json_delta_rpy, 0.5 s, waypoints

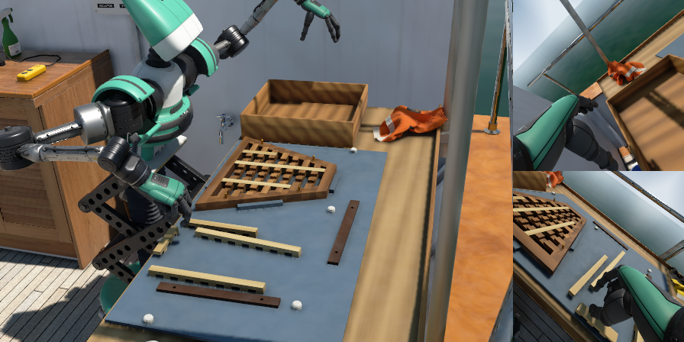R 320 -443 924, -3 14 -99, 97 24 1, 7, tips 15 30 124, 21 68 126, 6 34 76, -12 69 122, -19 33 63. L 461 473 1101, 0 0 -100, -100 0 0, 96, tips 15 12 123, 21 -106 124, 4 -106 125, -12 -107 122, -28 -104 102. Base. Camera 923 -1483 1677, -31 82 -48, 95 32 -6

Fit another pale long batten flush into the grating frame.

{"right": {"position": {"x": -14.5, "y": -30.9, "z": -19.1}, "rotation": {"roll": 0.0, "pitch": 0.8, "yaw": -9.7}, "thumb": {"thumb_x": 0.6, "thumb_y": 0.4, "thumb_z": -0.1}, "index": {"index_x": 0.1, "index_y": 0.2, "index_z": 0.0}, "middle": {"middle_x": 0.0, "middle_y": -0.4, "middle_z": 0.6}, "ring": {"ring_x": 0.2, "ring_y": 0.7, "ring_z": -0.3}, "little": {"little_x": 0.2, "little_y": -0.3, "little_z": 0.3}}, "left": {"position": {"x": 0.4, "y": 0.0, "z": -0.2}}}
